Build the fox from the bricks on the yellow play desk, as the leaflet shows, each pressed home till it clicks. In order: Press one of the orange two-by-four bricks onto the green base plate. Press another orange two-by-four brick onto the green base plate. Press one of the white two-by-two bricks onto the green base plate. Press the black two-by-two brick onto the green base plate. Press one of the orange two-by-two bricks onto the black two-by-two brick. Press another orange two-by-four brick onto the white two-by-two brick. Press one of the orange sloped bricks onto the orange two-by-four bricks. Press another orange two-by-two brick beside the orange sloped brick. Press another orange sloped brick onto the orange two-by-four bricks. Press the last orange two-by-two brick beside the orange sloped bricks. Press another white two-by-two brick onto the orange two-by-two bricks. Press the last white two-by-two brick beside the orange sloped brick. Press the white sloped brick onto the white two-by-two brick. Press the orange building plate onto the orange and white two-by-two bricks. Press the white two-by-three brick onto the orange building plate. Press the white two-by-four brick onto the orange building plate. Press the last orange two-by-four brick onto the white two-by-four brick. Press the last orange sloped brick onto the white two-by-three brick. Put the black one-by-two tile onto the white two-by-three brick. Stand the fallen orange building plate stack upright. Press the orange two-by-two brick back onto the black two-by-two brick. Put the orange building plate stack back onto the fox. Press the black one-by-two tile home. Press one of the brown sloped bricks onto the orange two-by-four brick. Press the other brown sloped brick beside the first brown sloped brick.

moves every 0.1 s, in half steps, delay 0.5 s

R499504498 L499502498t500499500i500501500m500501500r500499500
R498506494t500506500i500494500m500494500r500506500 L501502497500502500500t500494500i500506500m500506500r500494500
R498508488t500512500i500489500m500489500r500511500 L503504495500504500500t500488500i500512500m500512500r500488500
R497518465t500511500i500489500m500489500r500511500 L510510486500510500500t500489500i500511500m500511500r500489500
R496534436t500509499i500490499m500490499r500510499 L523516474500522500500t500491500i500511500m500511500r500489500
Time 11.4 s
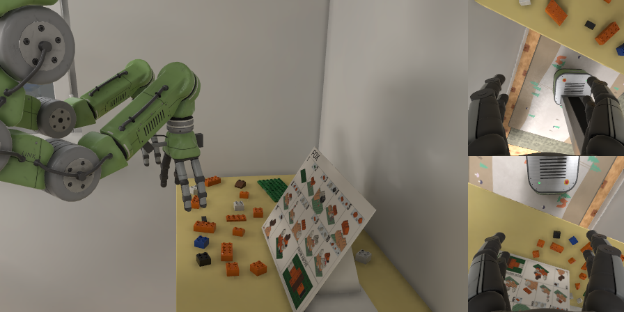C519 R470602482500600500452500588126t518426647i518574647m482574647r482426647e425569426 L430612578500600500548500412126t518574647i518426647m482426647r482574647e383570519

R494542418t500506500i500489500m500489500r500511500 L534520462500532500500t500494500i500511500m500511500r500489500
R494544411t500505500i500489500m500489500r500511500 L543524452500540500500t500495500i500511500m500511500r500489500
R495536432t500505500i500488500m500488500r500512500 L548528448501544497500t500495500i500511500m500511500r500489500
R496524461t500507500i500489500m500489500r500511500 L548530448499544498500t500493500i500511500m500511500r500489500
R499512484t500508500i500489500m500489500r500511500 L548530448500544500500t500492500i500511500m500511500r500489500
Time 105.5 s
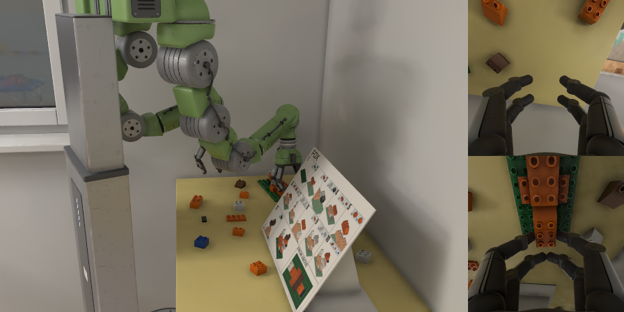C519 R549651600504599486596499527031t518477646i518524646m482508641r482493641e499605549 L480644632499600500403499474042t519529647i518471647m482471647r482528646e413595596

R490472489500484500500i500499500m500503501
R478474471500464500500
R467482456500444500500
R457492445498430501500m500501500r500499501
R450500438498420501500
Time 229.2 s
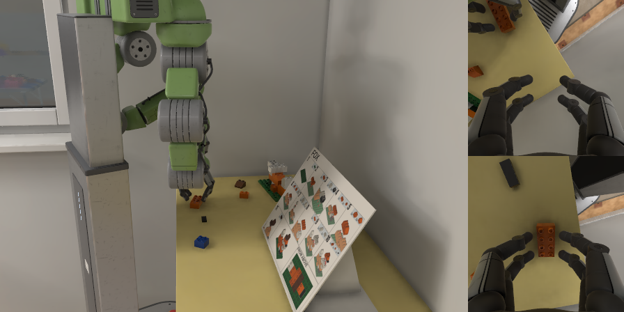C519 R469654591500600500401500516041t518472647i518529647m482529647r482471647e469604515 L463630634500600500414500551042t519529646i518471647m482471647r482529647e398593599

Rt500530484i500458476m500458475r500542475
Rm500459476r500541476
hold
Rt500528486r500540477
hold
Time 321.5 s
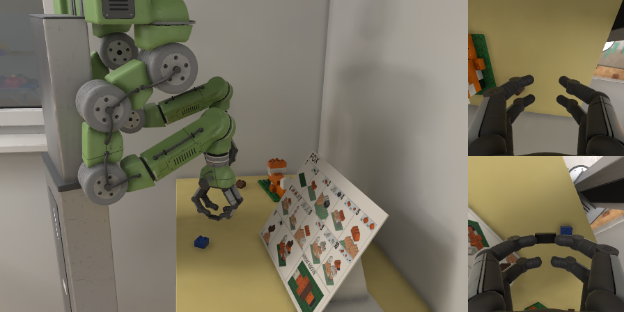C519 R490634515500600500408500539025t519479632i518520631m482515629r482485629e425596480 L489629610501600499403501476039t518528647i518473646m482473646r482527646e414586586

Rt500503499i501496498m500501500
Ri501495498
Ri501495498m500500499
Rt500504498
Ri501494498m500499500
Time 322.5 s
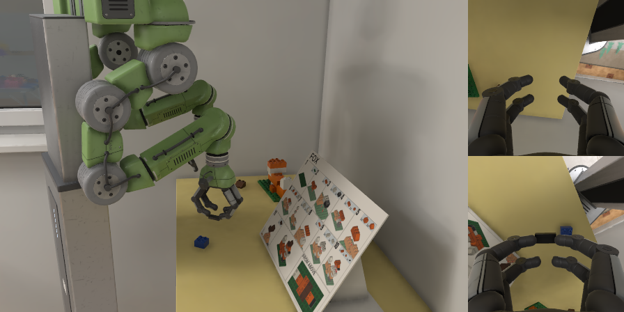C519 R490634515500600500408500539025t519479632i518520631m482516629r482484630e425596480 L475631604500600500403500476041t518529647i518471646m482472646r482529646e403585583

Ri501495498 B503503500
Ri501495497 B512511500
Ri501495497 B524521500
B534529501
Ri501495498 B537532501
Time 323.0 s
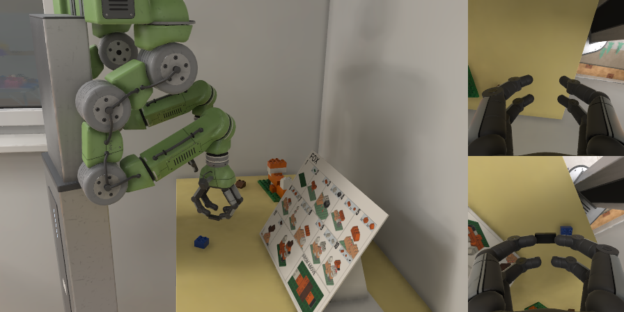C519 R490634515500600500408500539025t519479632i518520631m482515629r482485629e425596480 L475631604500600500403500476041t518529647i518471646m482472646r482529646e403585583

Ri501494498 B534530500
Ri501494498 B525523500
Ri501494498 L494498489502500499500 B513511500
Ri501494498
hold
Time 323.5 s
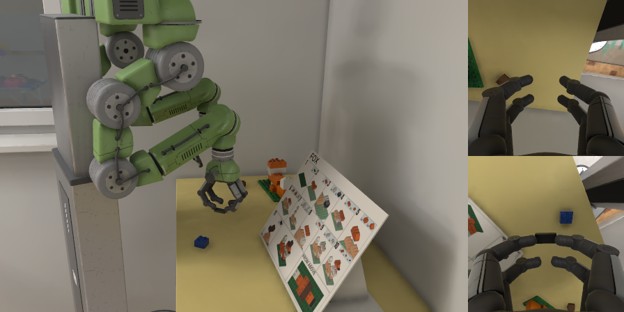C519 R494634529501600501408500539025t519480631i518521631m482515629r482485629e429596491 L479631618500600500403500476041t518529647i518471646m482472646r482529646e407586594

hold
hold
Ri501495497
hold
hold
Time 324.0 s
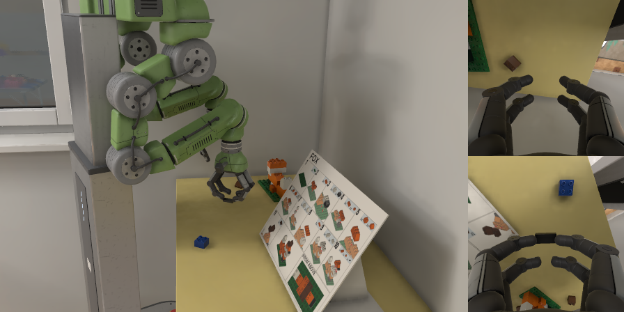C519 R498633541500600500408500539025t519480631i518521631m482515629r482485629e433596506 L483631630500600500403500476041t518529647i518471646m482472646r482529646e411585608

Ri501494498
Ri501494498
Ri501494498
R501504504i501494498
R504504513500498500500i501494498
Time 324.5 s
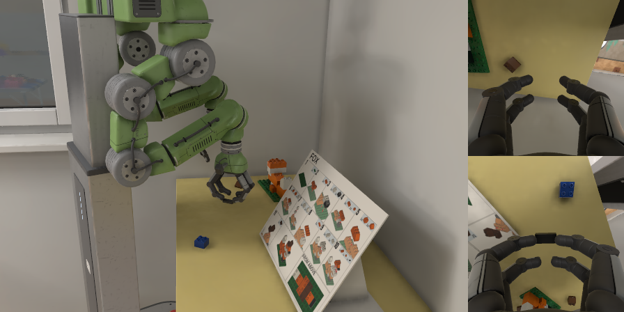C519 R499634541500600500408500539025t519480631i518521631m482515629r482485629e434596505 L484631630500600500403500476041t518529647i518471646m482472646r482529646e411585608

R512502536500494500500
R520500561500488500500
R532498586502484499500
R542496608502480499500i501495497
R543494620502478499500i501495497
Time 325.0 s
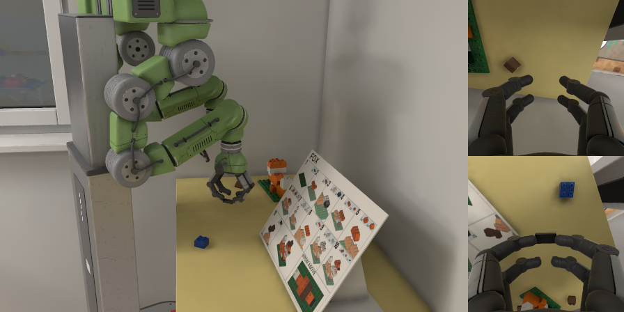C519 R499633541500600500408500539025t519480631i518521631m482515629r482485629e434596505 L483631630500600500403500476041t518529647i518471646m482472646r482529646e411585608

R545492624502478499500i501495497
R544492622504478499500i501494498
R546492622504478499500i501494498
R546492622504478499500i501494498
R546492622504478499500i501494498
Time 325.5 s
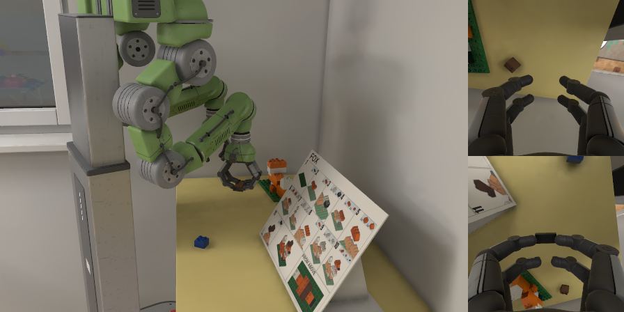C519 R507632563500600500403500526025t519480631i518521631m482515629r482485629e454599509 L484631629500600500403500476041t518529647i518471646m482472646r482529646e411585608

R546494622504476499500i501494498
R548494621504476499500
R548492621506478498500
R548492621506478498500
R545498612504480499500i501495497
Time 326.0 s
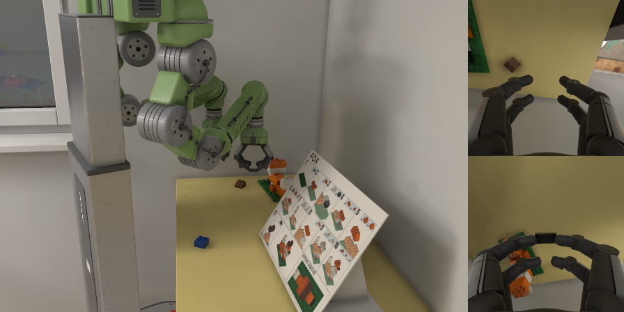C519 R519629597500600501400500505025t519480631i518521631m482515629r482485629e477597534 L484631630500600500403500476041t518529647i518471646m482472646r482529646e411585608

R541506600504482499500i501495497
R530520572506486498500i501495497
R518530543506492498500i501494498
R510530518i501494498
R505520503i501494498
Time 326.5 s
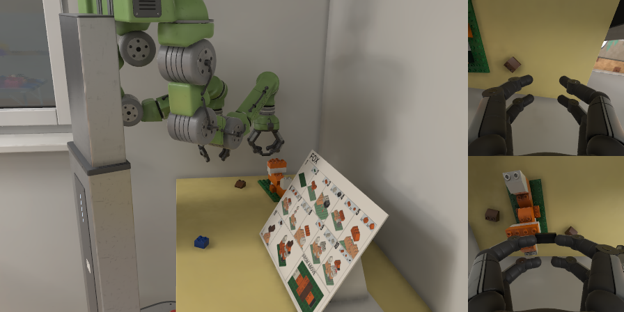C519 R531627630500600501401500484025t519480631i518521631m482515629r482485629e493591563 L484631630500600500403500476041t518529647i518471646m482472646r482529646e411585608

R503512497i501494498
Ri501494498
hold
hold
hold
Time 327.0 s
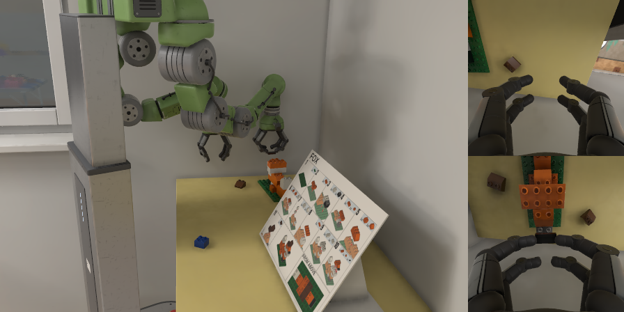C519 R536632645500600503403500475025t519480631i518521631m482515629r482485629e499587577 L484631630500600500403500476041t518529647i518471646m482472646r482529646e411585608

Ri501495497
Ri501495497
Ri501495498r500500501
Ri501494498
Ri501494498
Ri501494498
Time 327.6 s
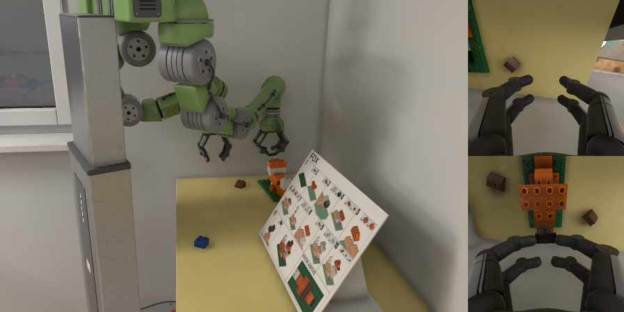C519 R537633644500600504403501476025t519480631i518521631m482515629r482485629e499588576 L484631630500600500403500476041t518529647i518471646m482472646r482529646e411585608

Rt500503499i501495498m500501500
Ri501495498r500499500
R501500497i501496499
Ri501496499
Ri501496498
Ri501495498
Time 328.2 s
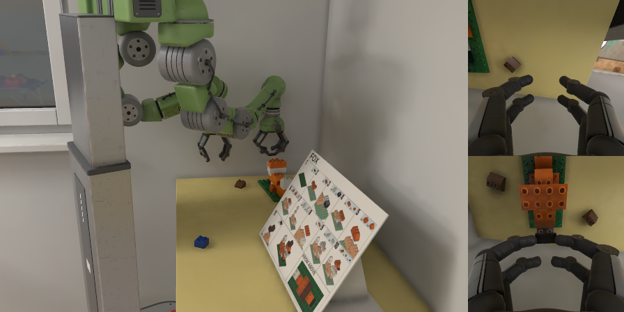C519 R537633644500600504403501476025t519480631i518521631m482515629r482485630e499588576 L484631630500600500403500476041t518529647i518471646m482472646r482529646e411585608

Ri501495498
Ri501495497
Rt500503498i501495497
Ri501495498r500501500
Rt500504498i501494498m500499500r500501499
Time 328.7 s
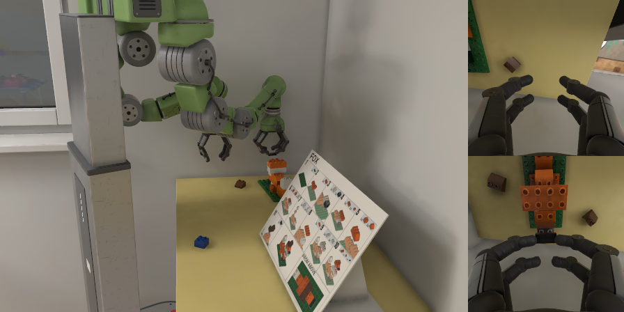C519 R537632644500600504403501476025t519480632i518521631m482516629r482484630e499588576 L484631630500600500403500476041t518529647i518471646m482472646r482529646e411585608

Ri501493498m500498500r500502499
Ri501493497
Ri501494497m500499500
Rt500503498i501495498m500501500r500499500
R500502500499498498500i501496498
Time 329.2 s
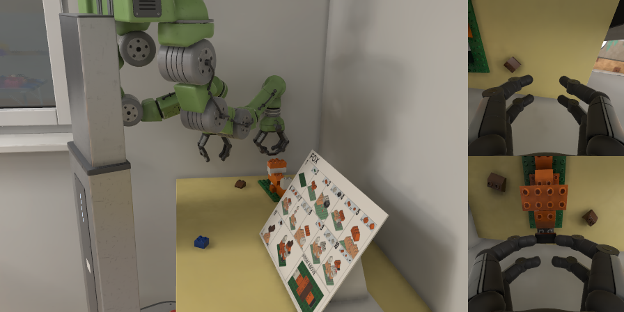C519 R537632644500600504403501476025t519479632i518521631m482516629r482484630e499588576 L484631630500600500403500476041t518529647i518471646m482472646r482529646e411585608

R498504501i501496499m500502501r500498501
R499510503499500498500t500503499i501497499r500498501
R499516503499500496500
R500518500i501496498
R499520498i501496498
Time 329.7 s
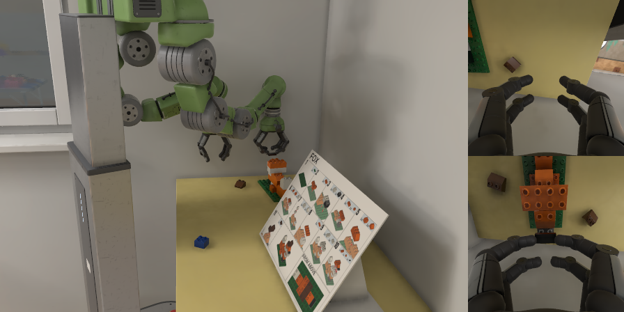C519 R537632644500600504403501476025t519479632i518520631m482514629r482485629e499588576 L484631630500600500403500476041t518529647i518471646m482472646r482529646e411585608

R501516496i501496498r500501500
R501512496i501495498
R501510496t500503498m500499499
R499508496
R499508498i501495498
